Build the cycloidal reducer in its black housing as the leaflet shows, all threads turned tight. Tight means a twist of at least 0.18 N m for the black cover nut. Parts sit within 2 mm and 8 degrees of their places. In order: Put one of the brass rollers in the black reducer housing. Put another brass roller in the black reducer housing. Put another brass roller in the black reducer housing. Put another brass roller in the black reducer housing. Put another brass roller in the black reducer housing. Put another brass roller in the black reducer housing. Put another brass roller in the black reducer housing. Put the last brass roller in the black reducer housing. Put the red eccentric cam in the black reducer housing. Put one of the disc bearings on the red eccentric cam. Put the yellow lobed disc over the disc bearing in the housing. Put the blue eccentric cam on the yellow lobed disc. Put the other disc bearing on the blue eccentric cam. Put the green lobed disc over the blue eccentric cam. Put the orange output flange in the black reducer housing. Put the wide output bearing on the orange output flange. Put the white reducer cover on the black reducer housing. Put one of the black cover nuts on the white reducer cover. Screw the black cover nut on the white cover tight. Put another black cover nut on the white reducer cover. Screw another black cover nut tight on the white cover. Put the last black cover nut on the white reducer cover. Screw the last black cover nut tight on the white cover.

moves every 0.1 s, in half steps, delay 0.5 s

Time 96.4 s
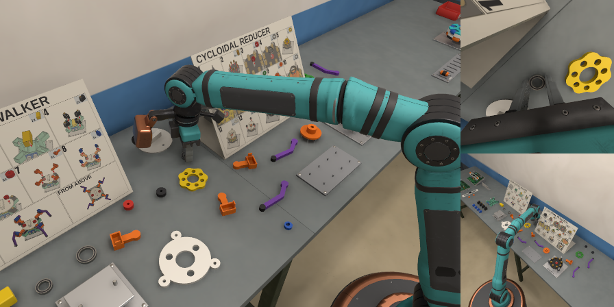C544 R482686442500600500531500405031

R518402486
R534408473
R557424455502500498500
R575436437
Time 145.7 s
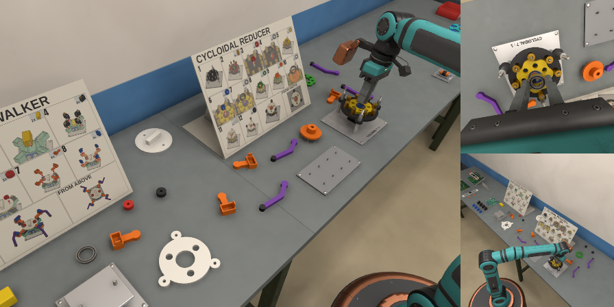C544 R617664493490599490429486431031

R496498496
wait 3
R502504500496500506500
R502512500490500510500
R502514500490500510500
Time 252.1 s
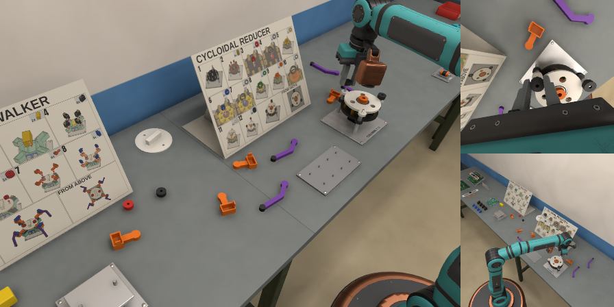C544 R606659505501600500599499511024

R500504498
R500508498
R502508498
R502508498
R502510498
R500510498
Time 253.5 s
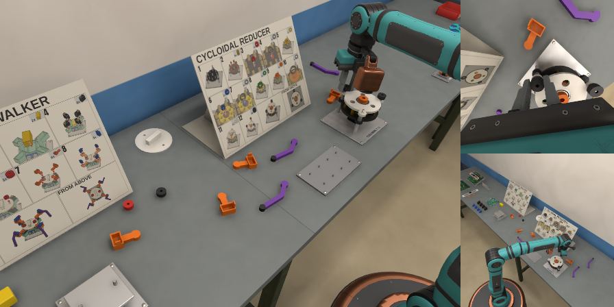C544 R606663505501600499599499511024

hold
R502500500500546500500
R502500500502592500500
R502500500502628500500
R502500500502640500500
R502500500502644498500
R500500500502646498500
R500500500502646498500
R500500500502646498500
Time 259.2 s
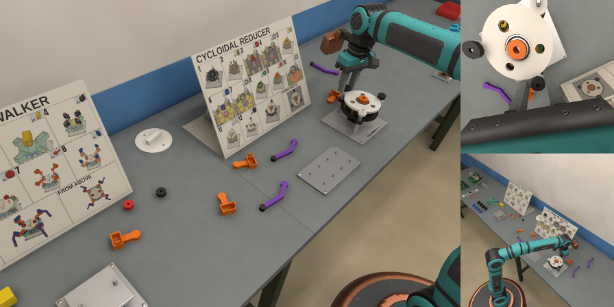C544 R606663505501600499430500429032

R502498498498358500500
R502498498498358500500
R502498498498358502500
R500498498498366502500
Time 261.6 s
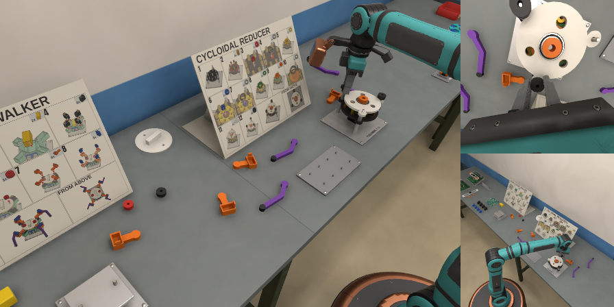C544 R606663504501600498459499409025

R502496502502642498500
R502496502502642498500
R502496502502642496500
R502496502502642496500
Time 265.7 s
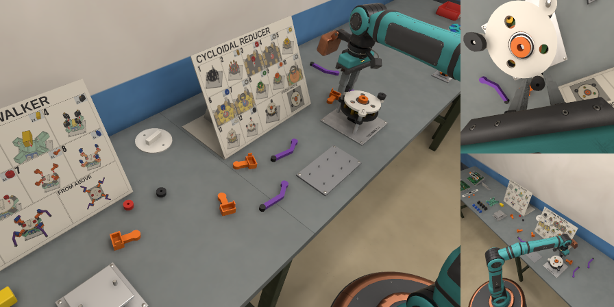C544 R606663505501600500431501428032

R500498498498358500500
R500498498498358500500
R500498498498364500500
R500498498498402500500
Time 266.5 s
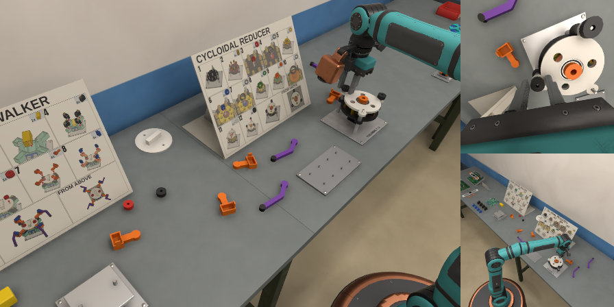C544 R606663505501600500581499442032

hold
R500496498500524500468
R500498498500568500500
R500498498500608500500
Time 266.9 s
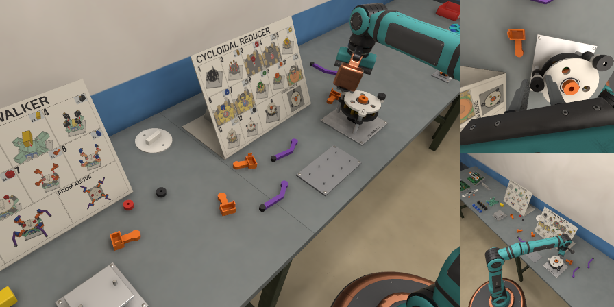C544 R606663505501600500593499463032

R500498498500632500500
R500498498502640500500
R500498500502642500500
R500498500502644500500
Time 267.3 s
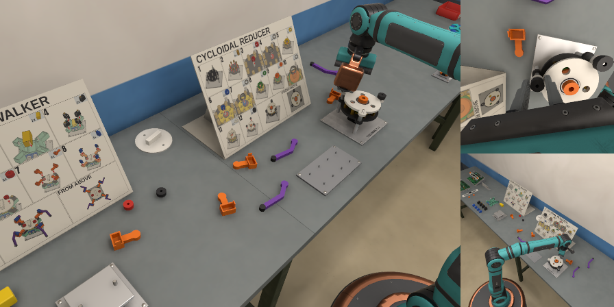C544 R606663505501600500590499457025

R500498500502644498500
R500498500502644498500
R500496500502642498500
R500496502502642498500
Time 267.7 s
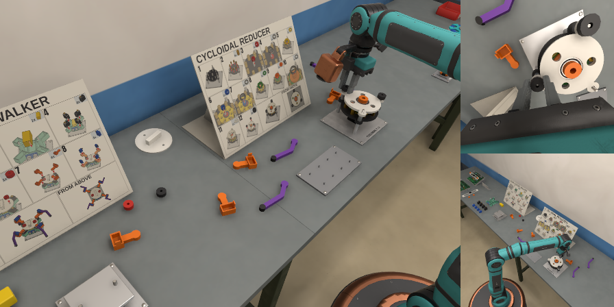C544 R606663505501600499540499408024

R500496502504642498500
R500496502504642498500
R500496502504642498500
R500496502504644498500
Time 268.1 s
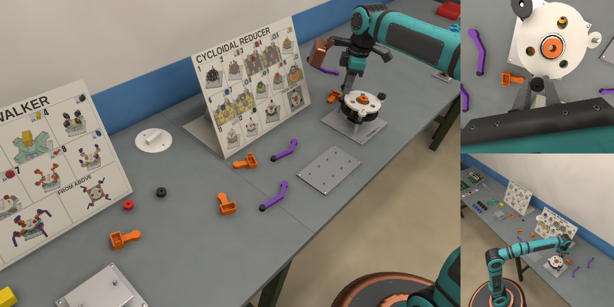C544 R606663504501600498460499408025

R502496502502644498500
R502496502502644496500
R502496502502642496500
R502496502502642496500
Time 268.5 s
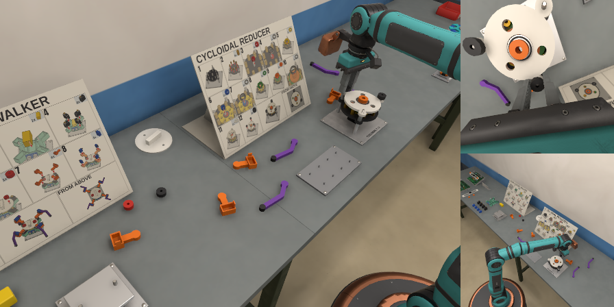C544 R606663504500600498406500465024

R502496502502642496500
R504496502502644498500
R504496502500644498500
R504496502500644498500
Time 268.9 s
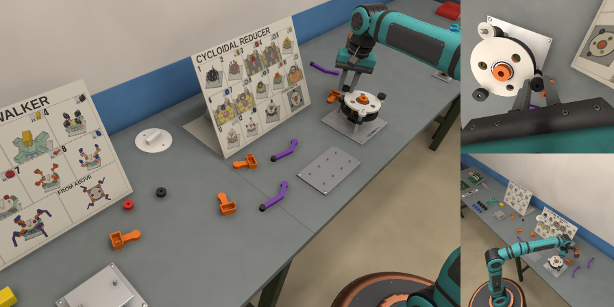C544 R605663504500600499415500553024

R504496500500642498500
R504496500500642498500
R504496500500642498500
R504496500500618498500
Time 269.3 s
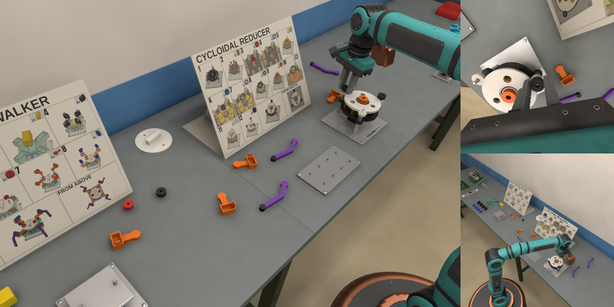C544 R605663504500600499480501598024

R504496500500576498500
hold
hold
hold
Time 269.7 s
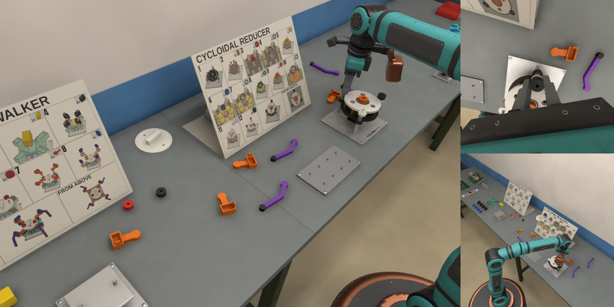C544 R605663505500600500549500587024

hold
R504496498500454498510
R504496498500410498508
R502496498500374500500
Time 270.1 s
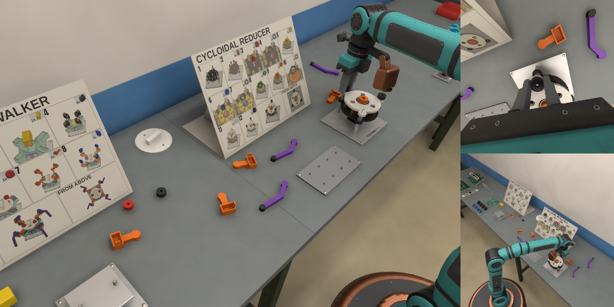C544 R605663505500600499581500559024

R500498498500362500500
R500498498500358500500
R500498498500358500500
R500498498500358500500
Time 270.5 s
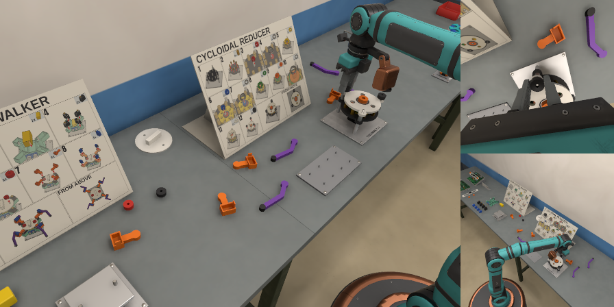C544 R606663505500600499574500567033

R500498498500358502500
R500498498500358502500
R500498498500358502500
R500498498500358500500
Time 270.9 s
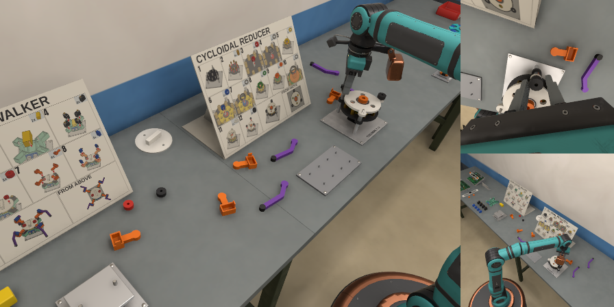C544 R606663505501600499496501600032

R500498498500356500500
R502496498500356500500
R502496498500358502500
R502496498500358502500
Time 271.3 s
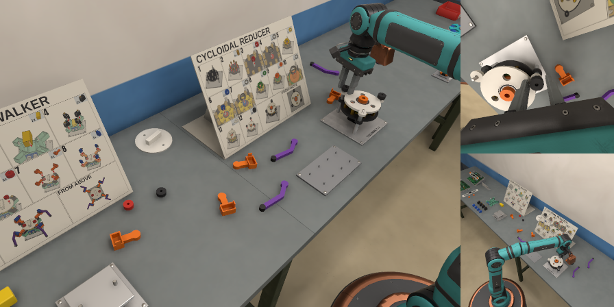C544 R606663505500600499425501566032

R500498498500358502500
R500498498500358502500
R500498498498358500500
R500498498498358500500
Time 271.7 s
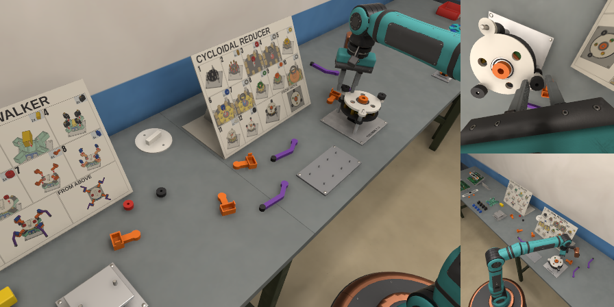C544 R606663505501600499400501501032

R500498498498358500500
R500498498498358502500
R502498498498358502500
R502498500500358502500
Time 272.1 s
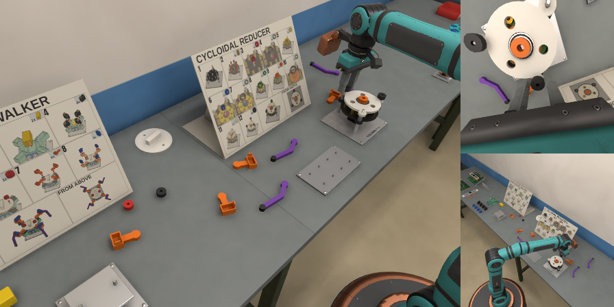C544 R606663505501600500430500429032

R502498500500358502500
R500498498500358500500
R500498498498366500500
R500498498498402500500
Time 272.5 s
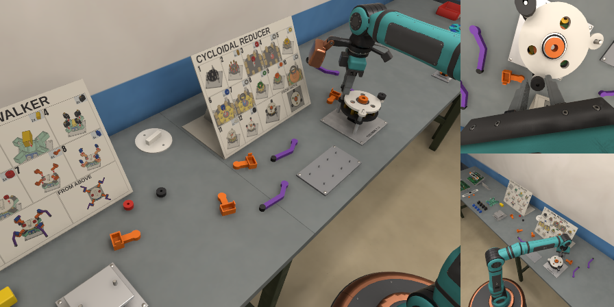C544 R606663505501600499503499400032

hold
R500496498500480500500
hold
hold
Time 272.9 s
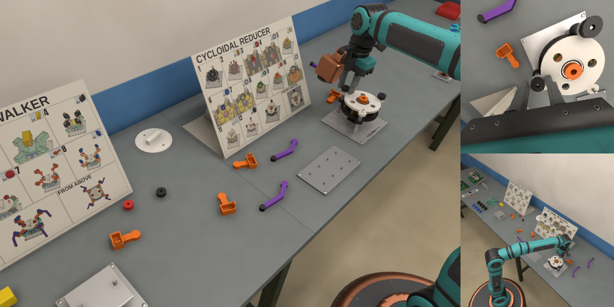C544 R606663505500600500574500433032

hold
R500498498500546500468
R500498498500590500500
R502498498500626500500
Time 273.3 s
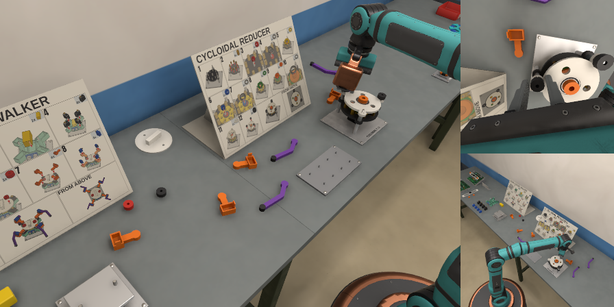C544 R606663505500600499592499461032

R500498498502638498500
R500498500502642498500
R500498500502642498500
R500498500502642500500
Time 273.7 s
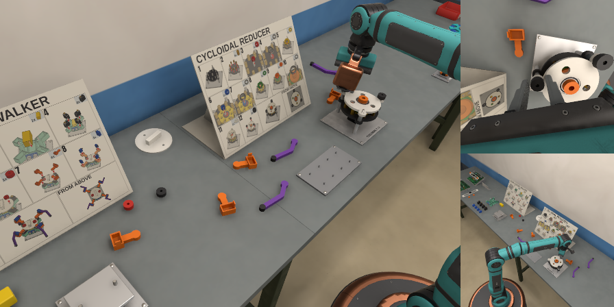C544 R606663505501600499587499451025

R500498500502642500500
R500498500502642500500
R500498500502642500500
R500498502502642498500
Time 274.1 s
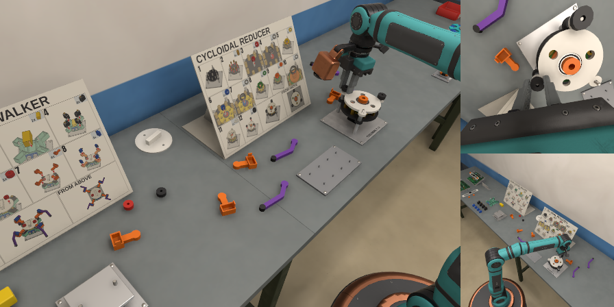C544 R606663505501600499519499402025

R500498502502642498500
R500498502502642498500
R500498502504642498500
R502498502504642498500
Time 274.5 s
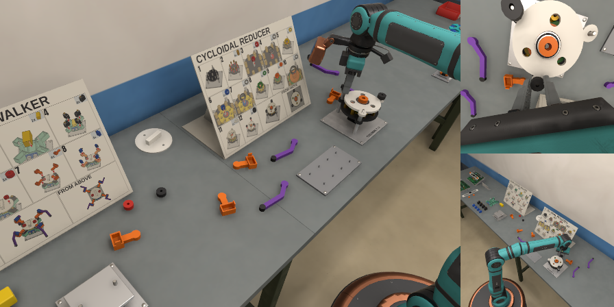C544 R606663504500600499442499418025

R502498502502644496500
R502498502502644496500
R502498502502644496500
R502498502502642498500
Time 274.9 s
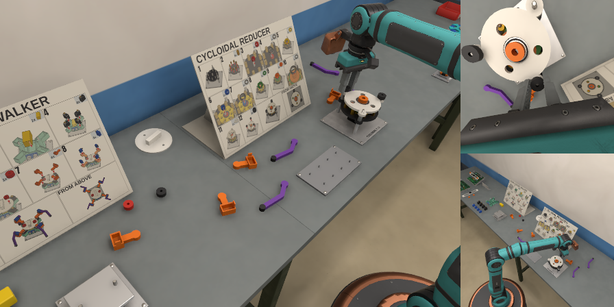C544 R606663504500600498401500485025

R502498502502642498500
R502498502500642498500
R504498502500642498500
R504498500500642498500
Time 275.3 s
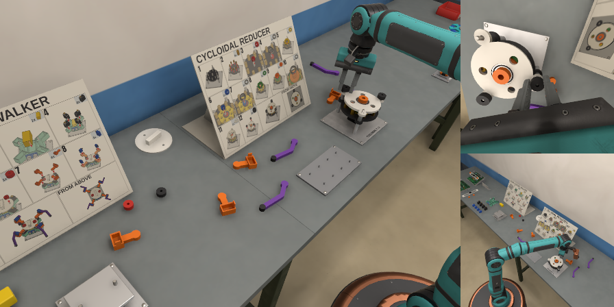C544 R605663504500600499416500554025

R504498500500642498500
R504498500500642498500
R504498500500634498500
R504498500500598498500
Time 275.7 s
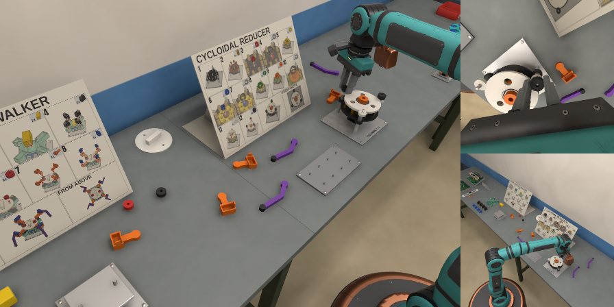C544 R605663504500600499480501598025

hold
hold
R502498500500506498500
hold
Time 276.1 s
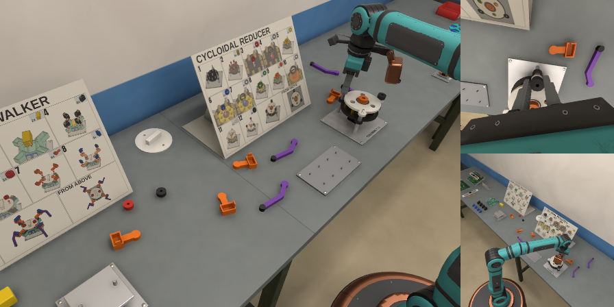C544 R605663505500600499557500582025

hold
hold
R504498500500454500510
R504498500500408500508
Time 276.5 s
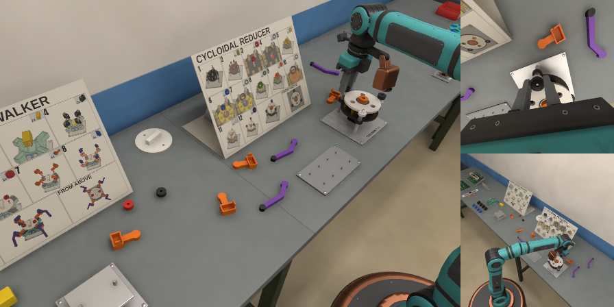C544 R605663505500600499581500559025

R502498498500372500500
R500496498500360500500
R500496496500358500500
R500496498500356500500
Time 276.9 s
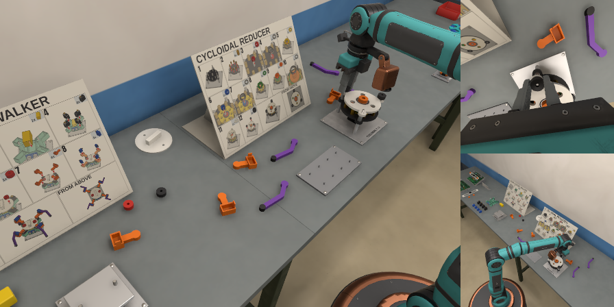C544 R605663505500600499581500559025

R500498498500356502500
R500498498500356502500
R502498498500358502500
R502498498500358500500
